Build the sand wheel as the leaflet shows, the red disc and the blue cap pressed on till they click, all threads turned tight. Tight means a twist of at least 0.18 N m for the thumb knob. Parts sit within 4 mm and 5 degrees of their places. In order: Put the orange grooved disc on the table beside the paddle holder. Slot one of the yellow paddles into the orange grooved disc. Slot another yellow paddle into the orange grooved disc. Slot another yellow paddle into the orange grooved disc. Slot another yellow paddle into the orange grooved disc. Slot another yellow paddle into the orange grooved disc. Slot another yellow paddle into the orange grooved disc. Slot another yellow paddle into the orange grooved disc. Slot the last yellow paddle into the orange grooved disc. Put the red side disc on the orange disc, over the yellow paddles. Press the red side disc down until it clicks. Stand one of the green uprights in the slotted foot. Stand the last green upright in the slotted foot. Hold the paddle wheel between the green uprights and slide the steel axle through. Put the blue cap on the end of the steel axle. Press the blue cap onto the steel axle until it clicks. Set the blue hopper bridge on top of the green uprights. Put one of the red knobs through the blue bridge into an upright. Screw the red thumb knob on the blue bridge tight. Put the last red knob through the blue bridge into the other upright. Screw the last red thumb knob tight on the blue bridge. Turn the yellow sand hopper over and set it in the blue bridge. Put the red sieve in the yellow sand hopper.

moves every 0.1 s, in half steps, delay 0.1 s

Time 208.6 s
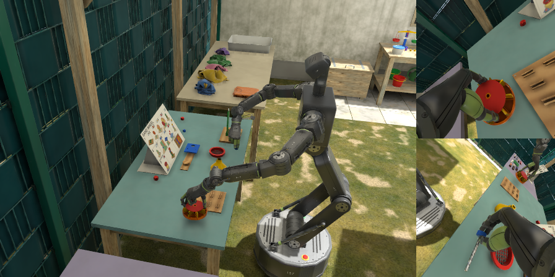C531 R556795730500600505486505401008t515534624i523557625m506557626r490543556l478542551e614729798 L494787579500600500599500487082t515503625i523404627m506405625r490458556l478458551e591718574

hold
hold
hold
hold
hold
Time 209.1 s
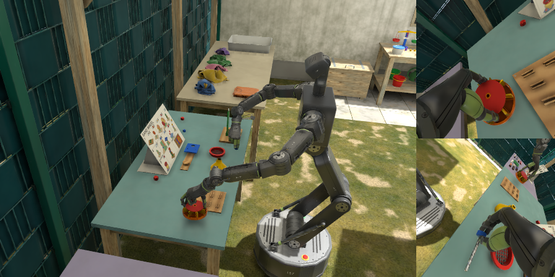C531 R556795730500600505486505401008t515534624i523557625m506557626r490543556l478542551e614729798 L494787579500600500599500486082t515503625i523404627m506405625r490458556l478458551e591718574

hold
hold
hold
hold
hold
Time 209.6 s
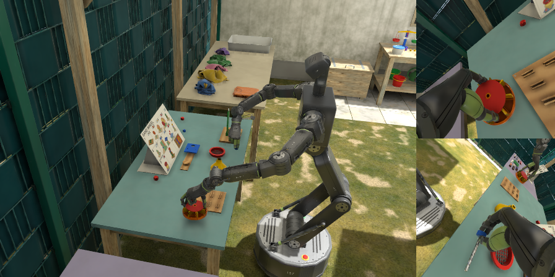C531 R556795730500600505486505401008t515534624i523557625m506557626r490543556l478542551e614729798 L494787579500600500599500486083t515503625i523404627m506405625r490458556l478458551e591718574

hold
hold
L502504501502500499500
L502514501506500500500
L504530499511500501500
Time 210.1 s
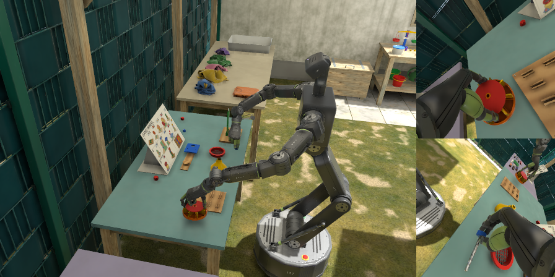C531 R556795730500600505486505401008t515534624i523557625m506557626r490543556l478542551e614729798 L494788579500600501599500486082t515503625i523404627m506405625r490458556l478458551e591718574

L503538497513500501500
L504540499512500499500
L502536501510500499500
L502526501506500500500
L502518501t500465499i499511502m500518499r500499500
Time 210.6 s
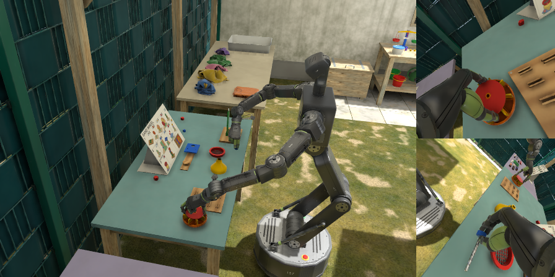C531 R556795730500600505486505401008t515534624i523557625m506557626r490543556l478542551e614729798 L494799579501599512599501486082t515502625i523404627m506405625r490458556l478458551e588726579

L504508501t500488501i500503501m500506500r500499500
L503502503t500501500i500499500m500499500r500501500
Lt500503500i500499500m500497500r500501500
L502496501t501504500m500495500
Lt501507499i500495499m500489500r500501504l500501504
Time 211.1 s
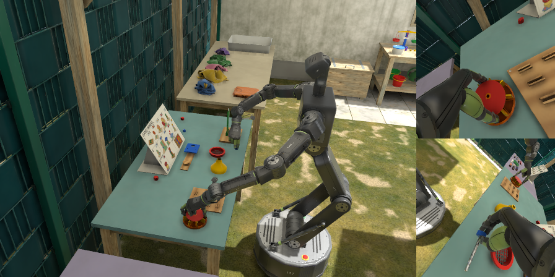C531 R556795730500600505486505401008t515534624i523557625m506557626r490543556l478542551e614729798 L494801579500599512599501486088t514506624i523403627m506402625r490458556l478458551e588728581

Li500493498m500492500l500501503
Lr500501507l501502506
Li501495499l501501503
Li500497499r500500504l500500503
Li500498499r500500502l500500502
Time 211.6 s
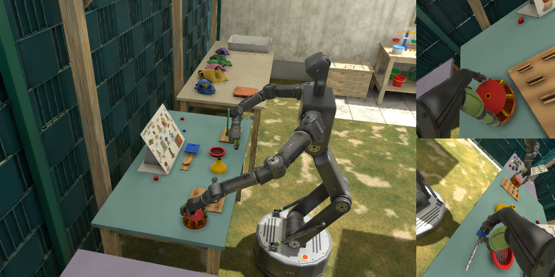C531 R556795730500600505486505401008t515534624i523557625m506557626r490543556l478542551e614729798 L494801579500599512599501486096t515512623i524396625m506394626r490460563l478461557e587728581

L503496503498500501500r500500502
L503498503494500500500
L503498503488500501500r500500501l501500501
L503498505485500500500
L503498505487500499500
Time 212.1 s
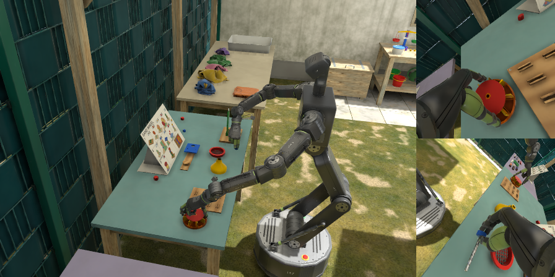C531 R556795730500600505486505401008t515534624i523557625m506557626r490543556l478542551e614729798 L494802579500600506599501486096t515512623i523398626m506394626r490460566l479461559e588728580

L503496503490500501500
hold
hold
Rt500513496i499493497m500492496
hold
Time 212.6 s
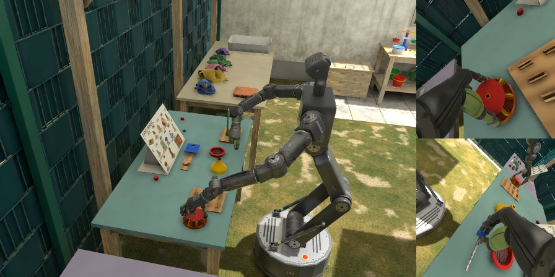C531 R556795730500600505486505401008t515534624i523557625m506557626r490543556l478542551e614729798 L494802579500600501599500486096t515512623i523398626m506394626r490460566l479461559e588726579

hold
hold
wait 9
Rt501514495i499494498
hold
hold
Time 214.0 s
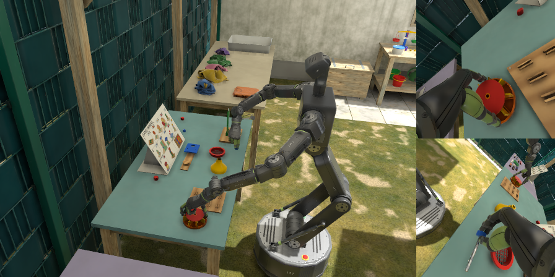C531 R556795730500600505486505401008t515534624i524557625m507557625r490543556l478542551e614729798 L494802579500600501599500486096t515512623i523398626m506394626r490460566l479461559e588726579

L503498503t500490502i501502500m500505500
L503500503
hold
Lt499500500i500494498m500504500
Lm500504500
Lm500504500
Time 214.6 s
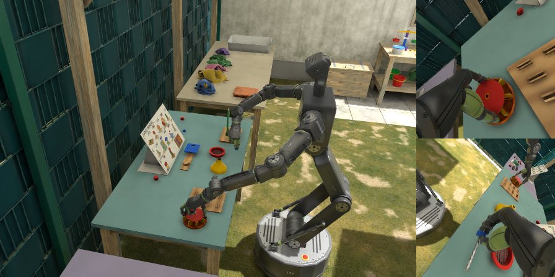C531 R556795730500600505486505401008t515534624i524557625m507557625r490543556l478542551e614729798 L494802579500600501599500486090t515506624i524402627m506399626r490460566l479461559e588726579

Lm500505500
L502494501
L504486501m501505500
L504474501t501484502i500503501m500507500r500500499e500480492
Rt502514496 L502452501t501466501i500512502m500514499r500500497l500500498
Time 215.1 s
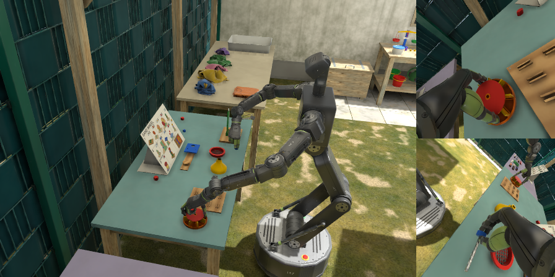C531 R556795730500600505486505401008t515534624i524557625m507557625r490543556l478542551e614729798 L494801579500600500599500486089t515507624i523400626m506405626r490460566l479461559e588726579

L503434503t502455498i499518503m500519498
L504438501t502464493i499518500m500517497r500500497l501500497
L502450501t503466485i499528494m500526494r500500497
L502472501t499503501i501485496m500503502r500500503l500500503
Lt498513505i501484498m500500503
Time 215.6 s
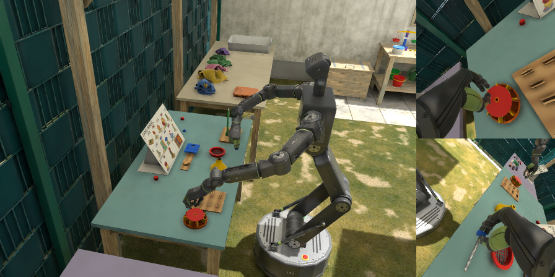C531 R556795730500600505486505401008t516534624i524557625m507557625r490543556l478542551e614729798 L494787579500600500599500486003t518451617i522431626m506435621r490460562l479461556e591718574

Lt498516508i501494500m500499504
L502496501t499504502i500501499m500504501l500500501
Lt500497500i500503499m500505500
Lt500495500i500504500m500506500
Li500505500m500505500
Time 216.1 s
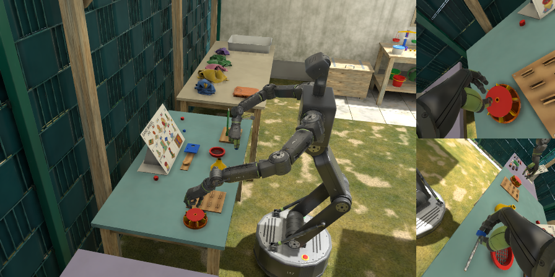C531 R556795730500600505486505401008t516534624i524557625m507557625r490543556l478542551e614729798 L494787579500600501599500486024t515465624i523416625m506435625r490460566l478461560e591718574

Lt500497500i500505500m500505500
Lt500496500i500505500m500506500
Li500505500m500506500
Lt500496500i500505500m500506500
Li500505500m500506500
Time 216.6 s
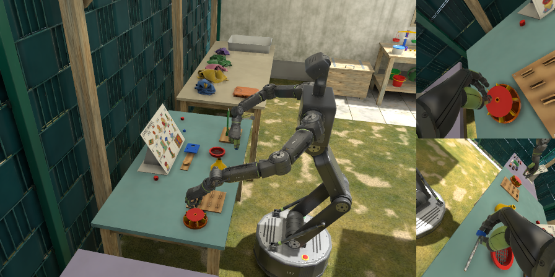C531 R556795730500600505486505401008t516534624i524557625m507557625r490543556l478542551e614729798 L494787579500600501599500486010t516460625i523425625m506444626r490460566l478461560e591718574

Li500505500
Lt499499500i500505500
Lt499508500i500508500m500489499
L502500501t499523500i500495500m500481500
L502502501t500534500i500481500m500469500
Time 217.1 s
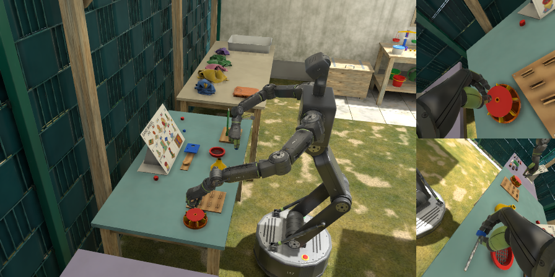C531 R556795730500600505486505401008t516534624i524557625m507557625r490543556l478542551e614729798 L494787579500600501599500486008t515461625i523434625m506443625r490460566l478461560e591718574

L505506503t500539499i500468500m500468501
L505510503t500535497i500471499m500464499
L504514501t500522498i500483499
L504514501498498501500i500491498
L504514501
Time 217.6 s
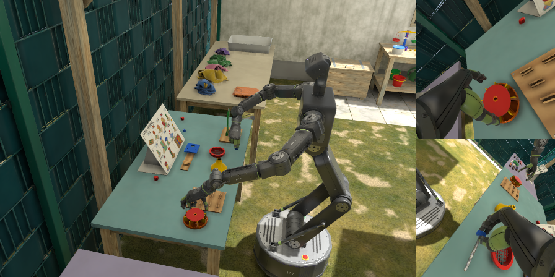C531 R556795730500600505486505401008t516534624i524557625m507557625r490543556l478542551e614729798 L495791579500600501599500487096t515511623i524397625m506396626r490460566l478461560e591719575

L504514501
L502514501i500499500
L502512501
L504508501
L504504501
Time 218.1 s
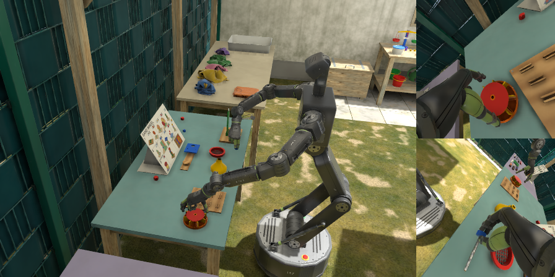C531 R556795730500600505486505401008t516534624i524557625m507557625r490543556l478542551e614729798 L495795579500600500599500487096t515512623i524394624m506394625r490460566l478461560e590721576

hold
hold
hold
L502510501
L502522501
L502524501501500502500
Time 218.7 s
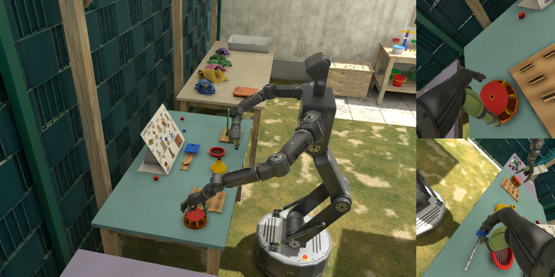C531 R556795730500600505486505401008t516534624i524557625m507557625r490543556l478542551e614729798 L495797579500600500599500487096t515512623i524394624m506394625r490460566l478461560e590722576

L501520502
L503512503
hold
hold
hold
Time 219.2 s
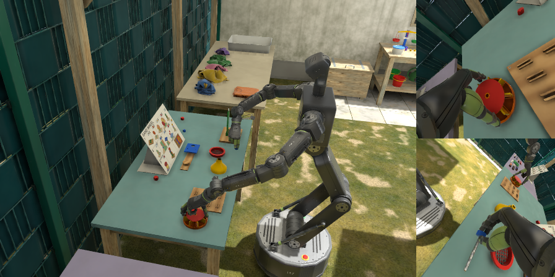C531 R556795730500600505486505401008t516534624i524557625m507557625r490543556l478542551e614729798 L495802579500600500599501487096t515512623i524394624m506394625r490460566l478461560e589725578

hold
L502496499
hold
L502496501
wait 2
Lt500496501i500505501m500505500
hold
Lt500493501i500506501m500505500
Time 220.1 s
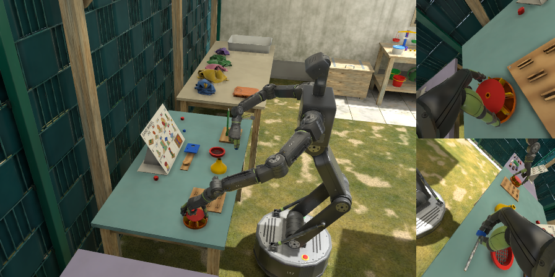C531 R556795730500600505486505401008t516534624i524557625m507557625r490543556l478542551e614729798 L495802579500600500599501487096t515511623i524395625m506395625r490460566l478461560e589725578

Lt500494500i500506500m500505500
Lt500495500m500505500
Lt500501500i500504500m500505500
Lt500501500i500499500m500505500
Lt500490502i500504501
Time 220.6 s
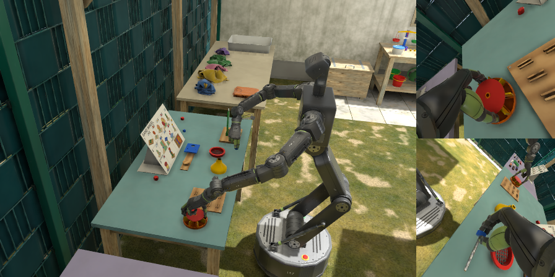C531 R556795730500600505486505401008t516534624i524557625m507557625r490543556l478542551e614729798 L495802579500600500599501487087t515505624i524403625m506403625r490460566l478461560e589725578

Lt501470501i500513501m500510500r500500498l500500498
Lt502454497i499521501m500518499r500500497l501500497
Lt502451494i499524500m500522498
Rt501514495i499495498 Lt502453494r500500497l501499497
Lm499523498r500500497
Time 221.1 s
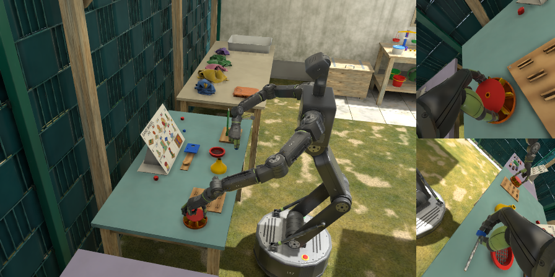C531 R556795730500600505486505401008t516534624i524557625m507557625r490543556l478542551e614729798 L495802579500600500599500487082t515501625i524404625m507404625r490460563l479461557e589725578

Lt503454494l500500498
Lr500500497l500500498
hold
Lr500499497l500499498
L502494501
L502490501
L502478501i498525500r500499498l500499498
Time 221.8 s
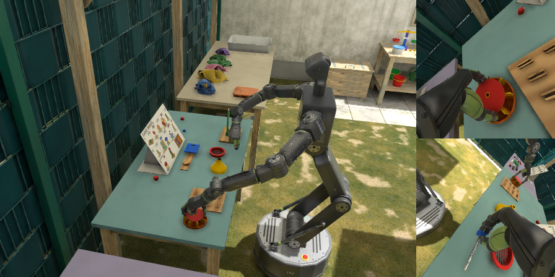C531 R556795730500600505486505401008t516534624i524557625m507557625r490543556l478542551e614729798 L495802579500600500599501487082t515501625i524404625m506404625r490459558l478459553e589725578

L502466501
L503452503
L503442503r499498499
L502442501
L502456501
